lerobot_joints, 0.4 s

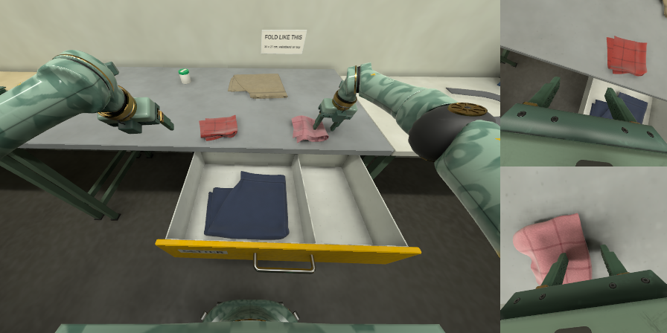R joints 98 20 -99 28 -103 81 -14, 732 -297 863, 23 7 -97, -2 -100 -8, 61. L joints 85 57 -63 116 91 -105 -89, 575 277 981, 55 2 -83, 7 -100 2, 85. Torso joints 247. Base. Head 0 50. Camera 182 0 1276, 64 0 -77, 0 -100 0
{"right_j1.pos": 98.1, "right_j2.pos": 19.9, "right_j3.pos": -99.3, "right_j4.pos": 27.7, "right_j5.pos": -102.7, "right_j6.pos": 80.6, "right_j7.pos": -14.3, "right_grip.pos": 56, "left_j1.pos": 84.5, "left_j2.pos": 56.8, "left_j3.pos": -63.0, "left_j4.pos": 116.0, "left_j5.pos": 91.3, "left_j6.pos": -104.5, "left_j7.pos": -89.3, "left_grip.pos": 77, "t1.pos": 247.2, "forward.pos": 0.0, "left.pos": 0.0, "turn_left.pos": 0.0, "pan.pos": 0.0, "tilt.pos": 50.3}

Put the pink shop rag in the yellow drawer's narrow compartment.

{"right_j1.pos": 97.7, "right_j2.pos": 19.5, "right_j3.pos": -99.2, "right_j4.pos": 27.0, "right_j5.pos": -102.5, "right_j6.pos": 80.2, "right_j7.pos": -14.6, "right_grip.pos": 56, "left_j1.pos": 84.5, "left_j2.pos": 56.9, "left_j3.pos": -63.0, "left_j4.pos": 116.0, "left_j5.pos": 91.3, "left_j6.pos": -104.5, "left_j7.pos": -89.3, "left_grip.pos": 77, "t1.pos": 247.2, "forward.pos": -0.1, "left.pos": -0.1, "turn_left.pos": 0.0, "pan.pos": 0.1, "tilt.pos": 50.3}
